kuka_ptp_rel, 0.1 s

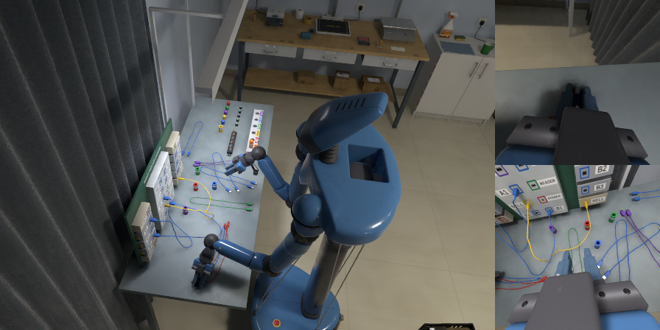R joints 23 -3 143 17 -97 -15, 467 -311 250, 71 1 -71, 1 -100 0, 26. L joints -17 9 83 -45 -93 90, 516 247 19, 19 69 -70, 97 -26 1, 21. Torso joints 691. Base. Camera 240 1045 1686, 6 -70 -71, -99 -14 5

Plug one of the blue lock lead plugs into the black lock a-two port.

L: PTP_REL {A1 -0.60, A2 0.08, A3 -0.17, A4 0.01, A5 -0.36, A6 0.48}
